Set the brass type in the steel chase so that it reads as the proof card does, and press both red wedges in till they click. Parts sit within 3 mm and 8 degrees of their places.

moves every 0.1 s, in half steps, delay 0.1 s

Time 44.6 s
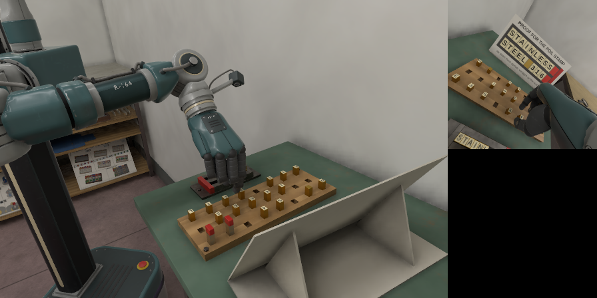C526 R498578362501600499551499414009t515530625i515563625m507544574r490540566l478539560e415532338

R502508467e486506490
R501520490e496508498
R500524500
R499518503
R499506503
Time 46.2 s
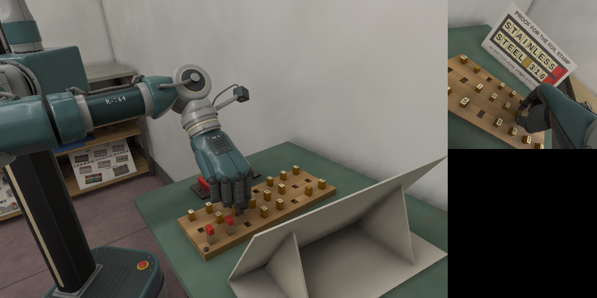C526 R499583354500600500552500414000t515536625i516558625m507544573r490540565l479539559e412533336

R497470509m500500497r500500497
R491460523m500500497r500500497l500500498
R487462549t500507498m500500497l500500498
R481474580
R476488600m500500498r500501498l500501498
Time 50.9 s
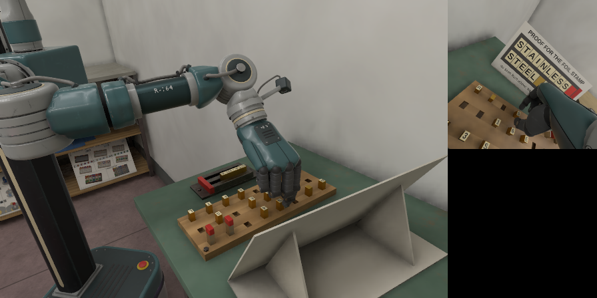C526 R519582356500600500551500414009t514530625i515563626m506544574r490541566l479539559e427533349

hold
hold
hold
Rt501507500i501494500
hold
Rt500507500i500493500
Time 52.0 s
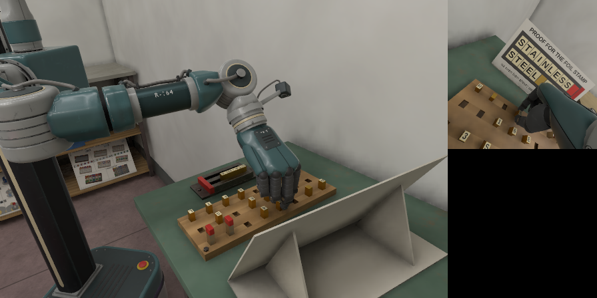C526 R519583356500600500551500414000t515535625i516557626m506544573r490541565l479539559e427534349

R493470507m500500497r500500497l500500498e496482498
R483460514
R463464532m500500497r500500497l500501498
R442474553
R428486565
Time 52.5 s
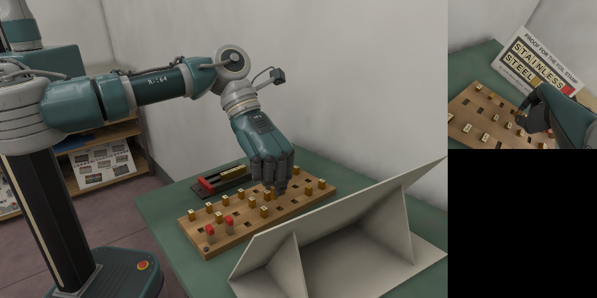C526 R516576359500600500551500414000t515536624i516558626m506544569r491541561l479540555e425530347

R424492570m500500498r499501499e482496483
R422498571500500500500e483496485
R422500571e489496491
R435504561
R456510542
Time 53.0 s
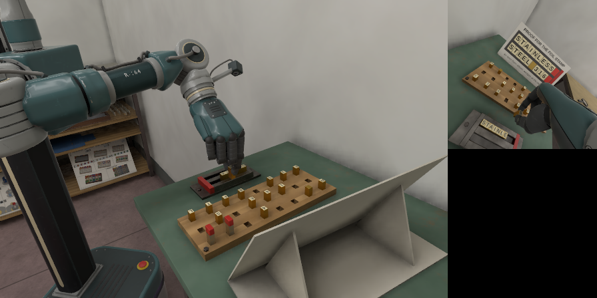C526 R496574376501600500551499414000t515536624i516558626m506544566r490541559l479540554e420529342

R477514523
R489516509
R498514504
R499508503
R499502503
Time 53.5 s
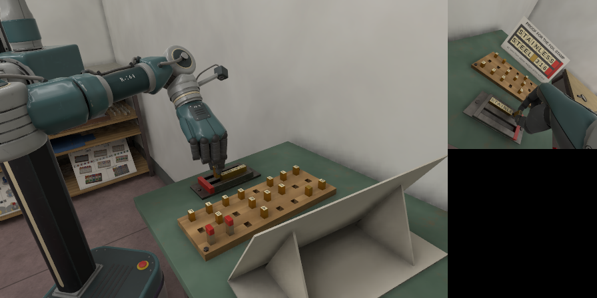C526 R490578381500600500551500414000t515536624i516558626m506544566r490541559l479540554e420531342

hold
hold
R498504504497502499500
R499508506494504499500
R502512506
R503514505
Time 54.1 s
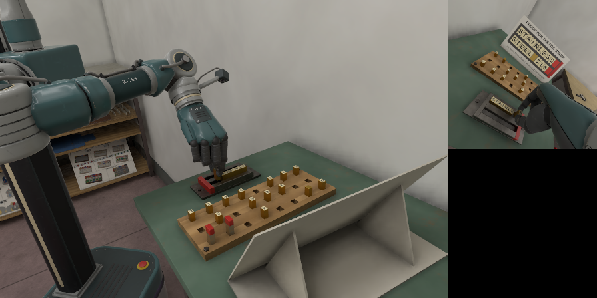C526 R490579382501600498550498414000t515536624i516558626m506544566r490541559l479540554e421531343

R502514503
R502510503
R502504506
R502502506
hold
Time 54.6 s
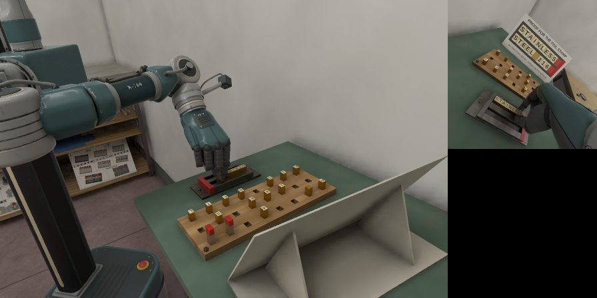C526 R491582382501600498550498413000t515536624i516558626m506544566r490541559l479540554e422533344

hold
R499498503
hold
Rt501504499i501495498
R499500503t500501500i500498500
Rt500499500i500501500
Rt500499500i500501500
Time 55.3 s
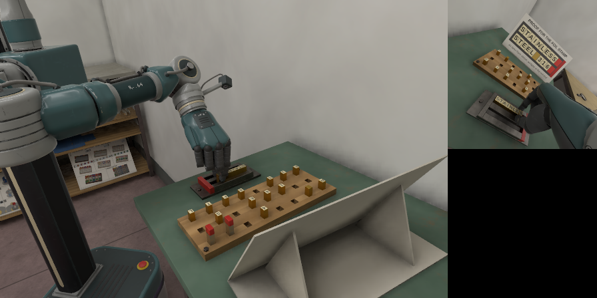C526 R492583382501600498550498413001t514535625i516559626m506544566r490541559l479540554e422533344

Rt501498500i500502500
Rt501498500i500503500
R498494501t500497500i499504500
R498488501m500500502r500500502l500500502
R497482499m500501504r500500503l500500503
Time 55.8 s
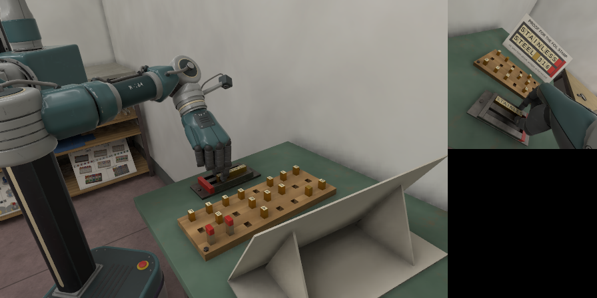C526 R492582383501600498550498413006t515532625i515562626m506544566r490541559l479540554e422533344

R499482491t500499500r500500503
R499484477m500501503r500500502
R498486451m500500502r500500502l500500502
R497490427500498500500i500499499m500500502r500500502e454490463
R497492416503498501500m500500502r500500502
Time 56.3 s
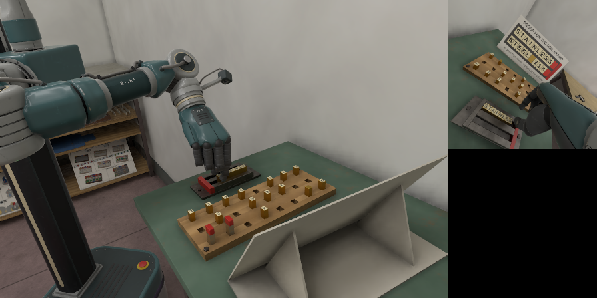C526 R492578375501600498550498414009t515531625i515564626m506545571r490541564l478540558e419532341

R497496416
R499498416r500499501l501499501
R499500419500498500500m500499501r500499501
R497504442
R497510466m500499501
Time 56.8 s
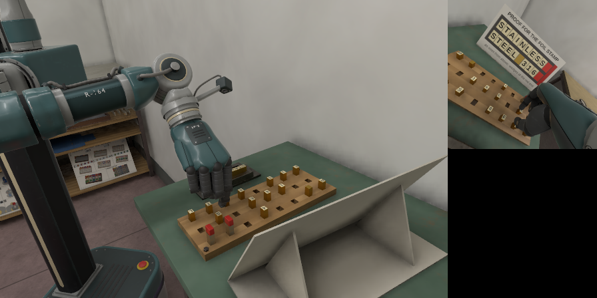C526 R491578352500600500552500414008t515531625i515563625m506544573r490540566l479539559e407531333

R499518488500500500500
R499524498m500500501
R499518503
R499508503
hold
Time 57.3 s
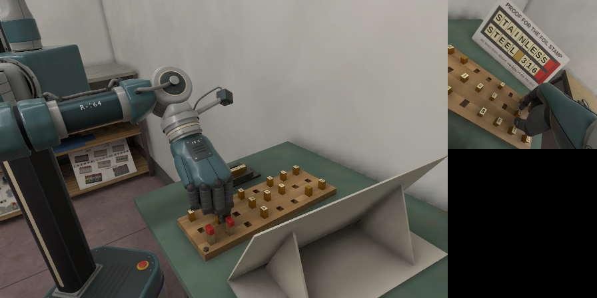C526 R491583350500600500552500414008t515531625i515563625m506544574r490540566l479539559e404533332

R497500502
hold
hold
R500498500t500503500i500498500
Rt500506500i500496500
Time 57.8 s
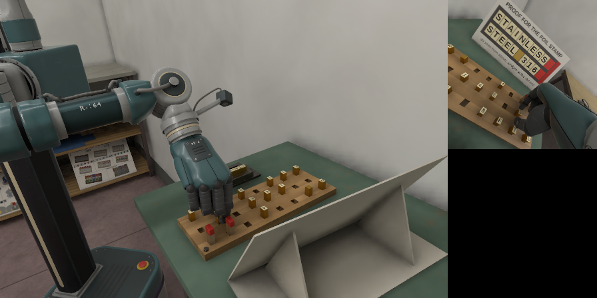C526 R491583350500600500552500414008t515531625i515563625m506544574r490540566l479539559e404534332

hold
Rt500505500i500496500
Rt500501500
R498496501t501504499i501496499m500500499r500500499
R498488501t501506498i501495498m500500497r500500497l500500498e497490499
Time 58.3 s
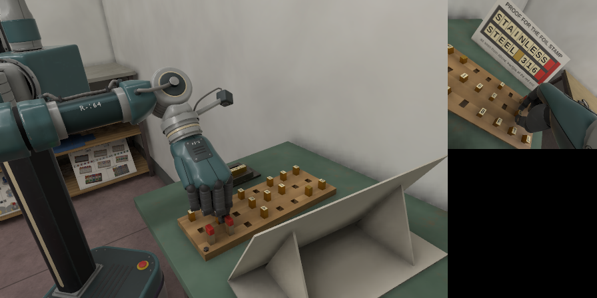C526 R491583349500600500552500414001t515535625i516559626m506544574r490540566l479539559e404534332

R499478503t501508497i501494498
R499466513t501507498m500500497r500500497l501500497
R496462527m500500497r500500497
R494468552m500500497l501501498
R491480573
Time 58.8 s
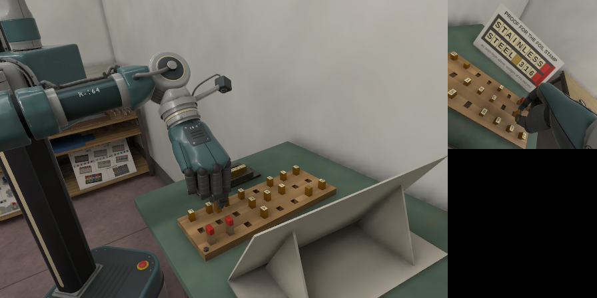C526 R491576353500600500551500414000t515537624i516559625m507544570r490540561l479539556e405531332

R491490583500500500500m500500497r500501498l500501498e532494519
R491496583e533494521
R491498583e539496527
R491500580e536498524
R492506560502500499500
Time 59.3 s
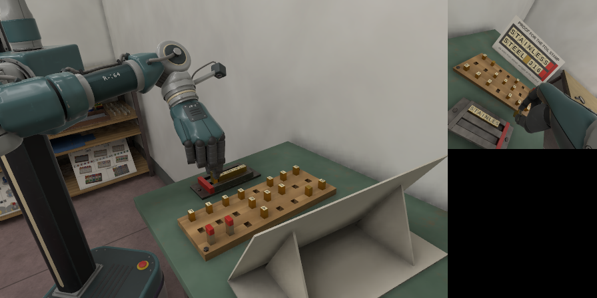C526 R489574374500600500552500414000t515537624i516559625m507544566r490541559l479540554e414529338

R495512535
R496514515
R497516507
R499510503
R501504502
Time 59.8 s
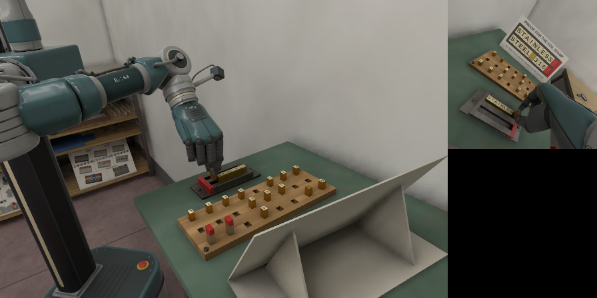C526 R488578380501600501552500414000t515537624i516559625m507544566r490541559l479540554e418530341

hold
hold
hold
R498502504496502498500
R497508507493502497500
R497512507
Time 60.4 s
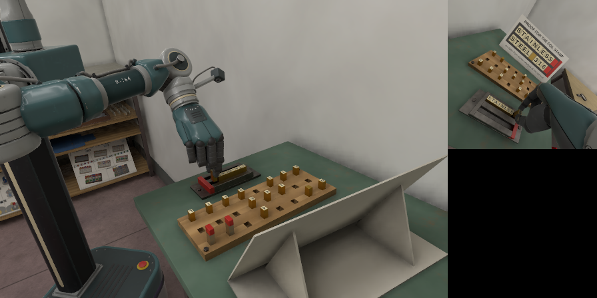C526 R488579380502600499551498414000t515537624i516559625m507544566r490541559l479540554e419531341

R501514504497502499500
R502514503
R503512505
R503506505
R501502504
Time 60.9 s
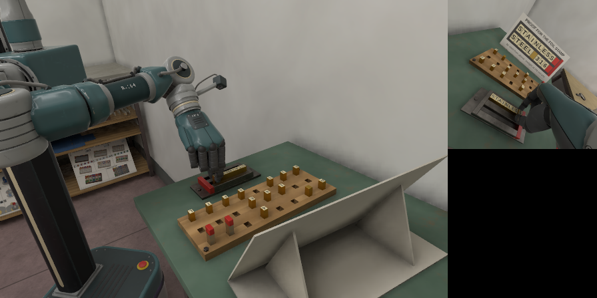C526 R489582381502600497550497413000t515537624i516559625m507544566r490541559l479540554e420533342

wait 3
R499500503t500503499i500497499
Rt501500500i500499500
R501500504t500499500i500501500
Rt500498500i500502500
R499498503t500498500i500502500
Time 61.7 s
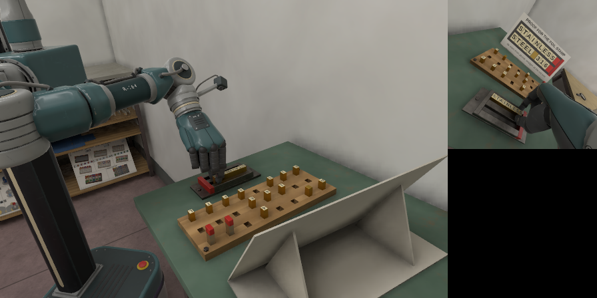C526 R489583381502600497550497413001t515536625i516560626m507544566r490541559l479540554e421533343

R498494501t500497500i499503500
R498488501t500497500
R500482500t501496500i500501500m500500502r500500502l500500502
R512482499m500501504l500498503
R528484496
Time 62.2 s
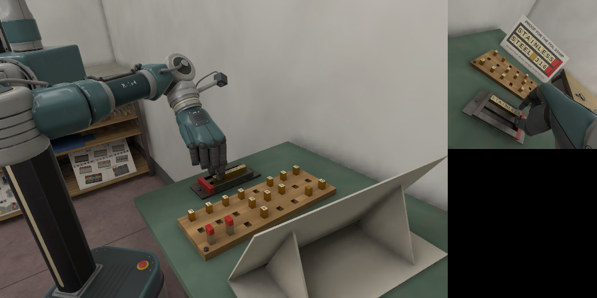C526 R490581381502600497550497413007t515532625i515563626m507544567r490541560l479540554e421532343

R559488492501498502500m499501503r500500502l501499503e519488518
R585490484504498502500
R600492481m500500502r500500502
R596496482503498501500r500500502l500500501
R570504487r500500502l500500501
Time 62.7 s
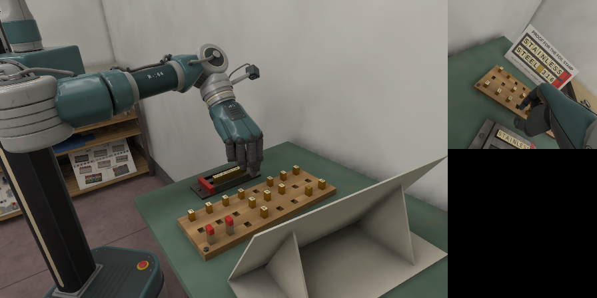C526 R509578377500600500551500414009t515530624i516563626m506545572r490541564l479539558e427530349

R540510492m500499501r500500502
R518520498
R504524502m500499501
R498520501m500499501
R498508501500500500500e501496502
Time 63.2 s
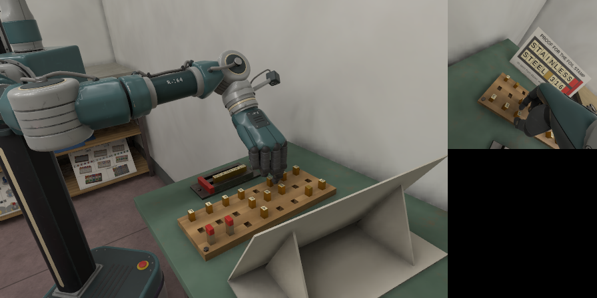C526 R518582376500600500552500414008t515530624i516563626m506544573r490541566l479539559e432533355

R498502501e500498500
Re501500502
hold
hold
Rt500503500i500497500
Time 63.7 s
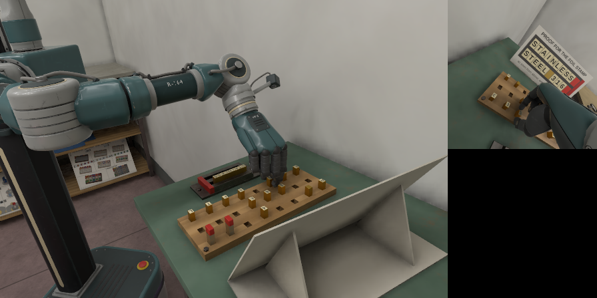C526 R518583375500600500552500414008t515530624i516563626m506543574r490541566l479539559e432533355

Rt499505500i500494500
Rt499505500
Rt500505500i501494500
Rt500501500i500498500
Rt501505498i501494498m500500499r500500499
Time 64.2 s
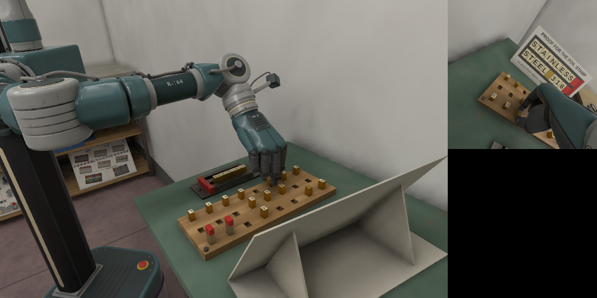C526 R518583376500600500552500414001t515534625i516558626m506543574r490541566l479539559e432533355

R498498504t501506498i501493497m500500497r500500497l500501498
R498488504t501508498i501492498l501500497
R498476504i501493498m500500497r500500497l501500497
R491464511m500500497r500500497l500500498
R480462523m500500497l500501498
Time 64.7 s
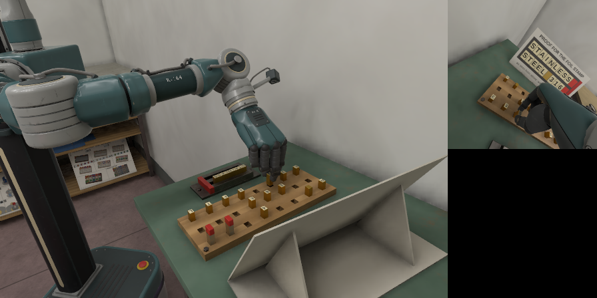C526 R517580376500600500552500414000t515535625i516557626m507543570r490541562l479539556e432532355

R461470543
R447480562498500501500m500501498r499501498l500501499
R440490572e502494503
R441498571e503492505
R455506552499500503500e503500505
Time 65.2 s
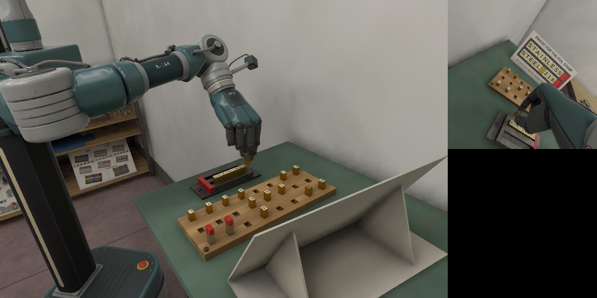C526 R506574389500600500552500414001t515535625i516557626m507545567r490541559l478540554e431529354

R473512532
R488516515
R494516506
R498512501
R498506501
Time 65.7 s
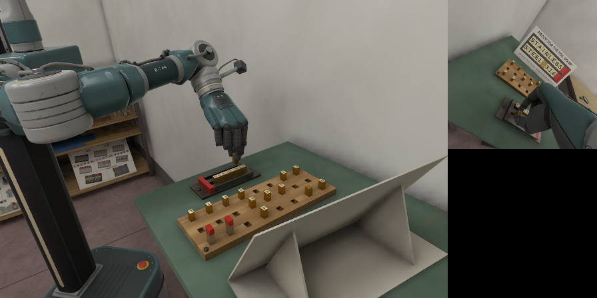C526 R501578395499600499552500414001t515535625i516557626m507545567r490541559l478540554e432530355

hold
hold
hold
R499504503499502498500
R501508502499506498500
R501512502
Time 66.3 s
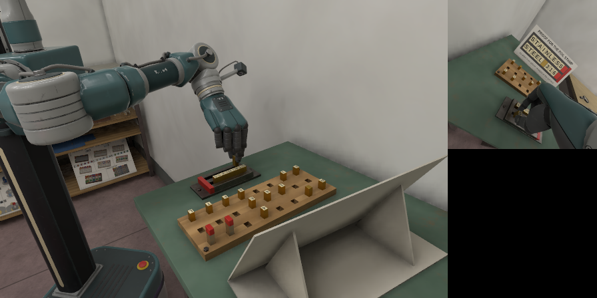C526 R501579395499600499551500414001t515535625i516557626m507545567r490541559l478540554e432531355

R502512503
R501512504
R501510504
R501506504
hold
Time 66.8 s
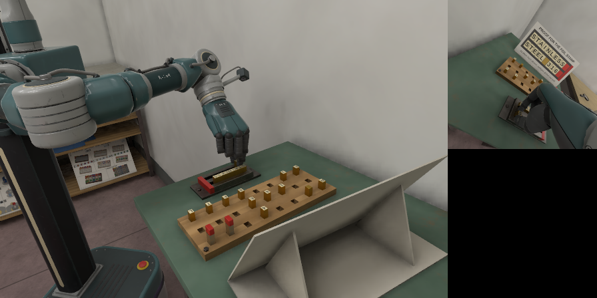C526 R502582395499600499549499413001t515535625i516557626m507545567r490541559l478540554e433532356

hold
hold
R499500503t500504499i500496499
R498500504t499500500i500499500
Rt500499500i500501500
R498500504t500498500i500502500
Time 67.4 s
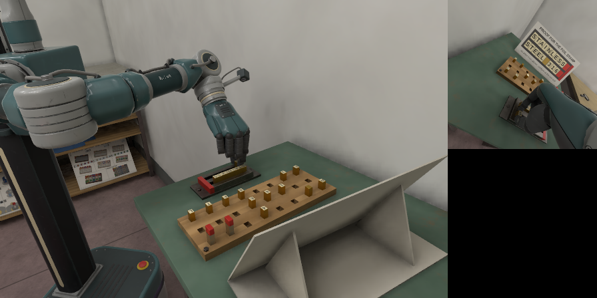C526 R502582395499600499549499413002t515534625i516557626m507545567r490541559l478540554e433533356

R498498504t501498500i500502500
R498494504t500497500i499503500
R498488504t500497500i499507499m500500502r500500502l500500502
R498482501m500498504
R494482492i499506499m500499505l500500503
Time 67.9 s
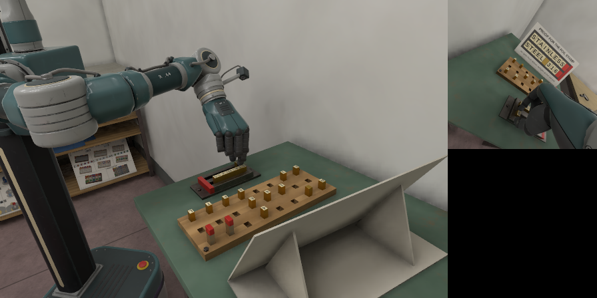C526 R501581396499600499549499413008t515530625i515562625m507544568r490541560l478540555e433532356

R489484476i500501500m500499504r500500502
R479488454i500499501
R473492434502498499500m500500502r500500502l500500501e452492446
R471494423i500498500r500500502
R469496422r500500502
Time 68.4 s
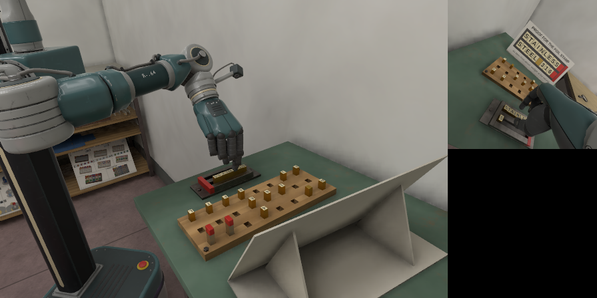C526 R497578384500600500550500414009t515530625i515564626m507543574r490541563l478540558e427531349

R468498423500498500500t500501500l501499501
R468500423r500499501
R469500422r500499501e441500458
R470502426l501499501e441498462
R477504448500498500500
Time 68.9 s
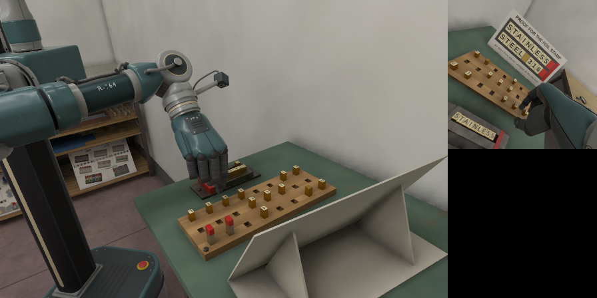C526 R489578363500600500551500414008t515531625i515563625m507543574r490540565l479539559e411531336

R486510468
R495518489
R499524498
R499518503
R497508502
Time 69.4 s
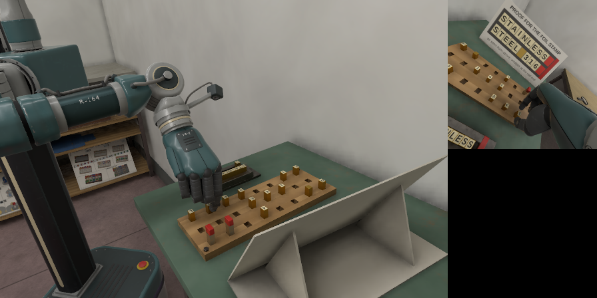C526 R487582357500600500552500415008t515531625i515563625m507543574r490540566l479539560e404532332

R497502502
hold
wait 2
R499498503t500506500i500495500
hold
Rt500506500i501494500
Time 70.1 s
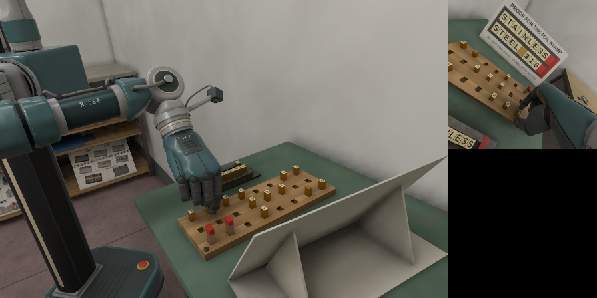C526 R487583357500600500552500414006t515532625i515562626m507543574r490540566l479539560e404533332

Rt500506500i501494500
Rt501504498i501496498
Rt501507497i501494497m500500497r500500497l500500498
R499494503
R498482501t501509498i501492498m500500497r500500497l501500497
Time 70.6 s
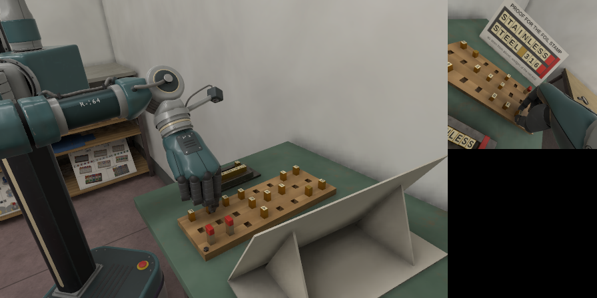C526 R487583357500600500552500414000t515536625i516558625m507543573r490540565l479539559e404533332

R501470509m500500497r500500497
R504462521m500500497l501501498
R512464547
R523474574498500501500m500500497r500501498l500501498e553486532
R529486594e570488547
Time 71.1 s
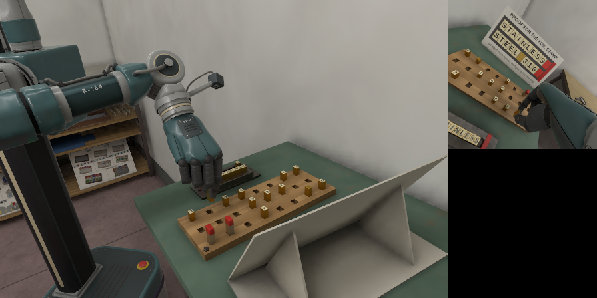C526 R488576361500600500552500414000t515537625i516558626m507543569r490540561l479539555e408531333

R531494600e573494555
R530498598e567494556
R528500596
R524502583500500500500
R516508557
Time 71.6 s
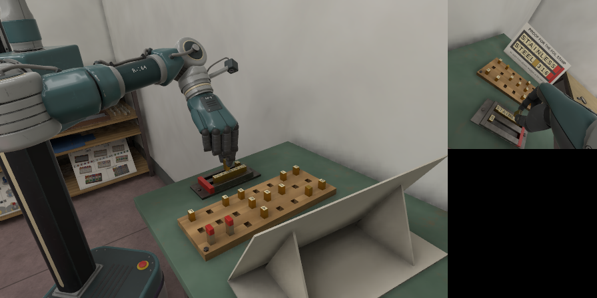C526 R496574386499600500552500414000t515537625i516558626m507543566r490541560l479540554e426528348

R507512529
R501516512
R499514503
R499508503
R499502503
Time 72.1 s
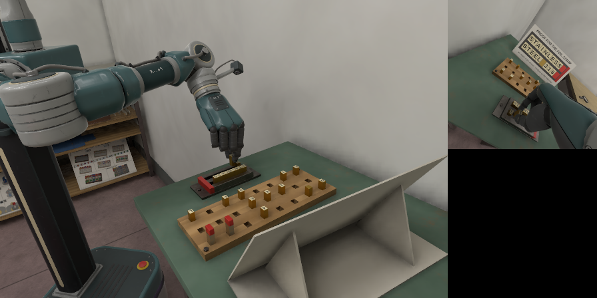C526 R499578394499600500552500414000t515537625i516558626m507543566r490541560l479540554e431530353

hold
hold
R498504504497502499500
R498508504
R499512506
R501512504
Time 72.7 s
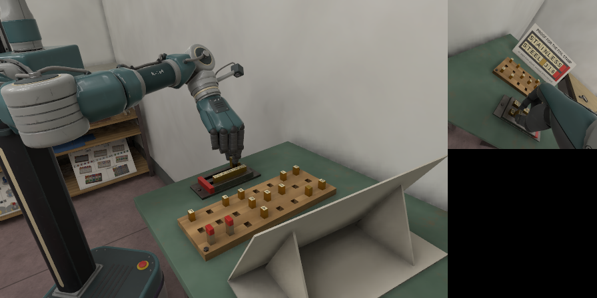C526 R499579394499600499551499414000t515537625i516558626m507543566r490541560l479540554e431531354

R502512503
R502510503
R501506504
R501502504
hold
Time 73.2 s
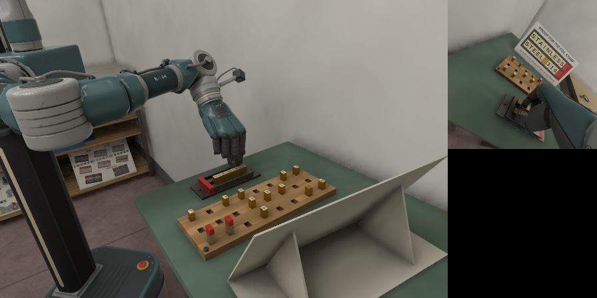C526 R500582394499600498551499414000t515537625i516558626m507543566r490541560l479540554e432533354

hold
hold
R498500504t500504499i500496499
Rt501500500i500499500
R498500504t500499500i500501500
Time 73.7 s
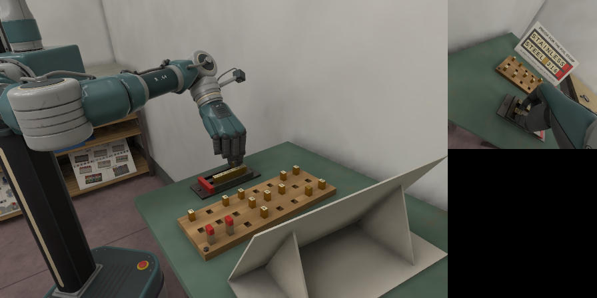C526 R500582395499600498551499414000t515536625i516559626m507543566r490541560l479540554e432533355

R498498504t500498500i500501500
Rt500498500i500502500
R498494504t500497500i500503500
R498488504t500495499i499506499m500500502r500500502l500500502
R499482503m500499504r500499503l500499503
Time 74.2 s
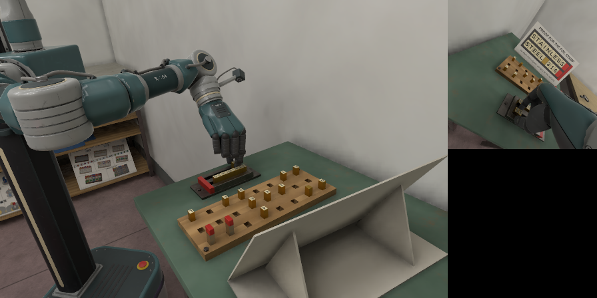C526 R499582395499600498551499414005t515533625i516562626m507543566r490541560l479540554e432533355

R509482499m500498504r500498503l500498503
R524484493t500499500i500499500m499499503r500499503l501499503
R550488486m499500502e511486517
R575492479i500498500r500500502
R585494477502500499500t500501500m500501502r500501501l500501501
